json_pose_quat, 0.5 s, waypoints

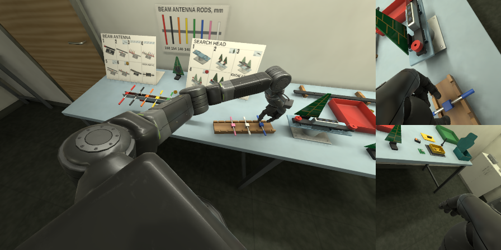R 279 -503 254, 1 1 -100, 92 -38 0, 96, tips 15 -12 123, 21 106 124, 4 106 125, -13 107 122, -28 104 102. L 600 73 66, -18 18 -97, -69 67 25, 19, tips 15 -23 124, 15 -72 125, 6 -43 69, -10 -41 61, -22 -40 55. Base. Head 45 50. Camera 63 51 542, 42 45 -79, 70 -71 -3
{"right": {"position": [0.279, -0.503, 0.254], "rotation": [0.002, -0.832, -0.555, -0.004], "gripper": 0.096, "thumb": [0.015, -0.012, 0.123], "index": [0.021, 0.106, 0.124], "middle": [0.004, 0.106, 0.125], "ring": [-0.013, 0.107, 0.122], "little": [-0.028, 0.104, 0.102]}, "left": {"position": [0.600, 0.073, 0.066], "rotation": [0.047, 0.386, -0.914, -0.118], "gripper": 0.019, "thumb": [0.015, -0.023, 0.124], "index": [0.015, -0.072, 0.125], "middle": [0.006, -0.043, 0.069], "ring": [-0.010, -0.041, 0.061], "little": [-0.022, -0.040, 0.055]}, "base": [0.000, 0.000, 0.000], "head": [0.780, 0.880]}

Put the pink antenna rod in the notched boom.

{"left": {"position": [0.544, 0.129, 0.092], "rotation": [0.023, 0.379, -0.924, -0.051], "gripper": 0.016, "thumb": [0.015, -0.024, 0.124], "index": [0.015, -0.069, 0.125], "middle": [0.006, -0.043, 0.073], "ring": [-0.010, -0.041, 0.065], "little": [-0.022, -0.039, 0.058]}}
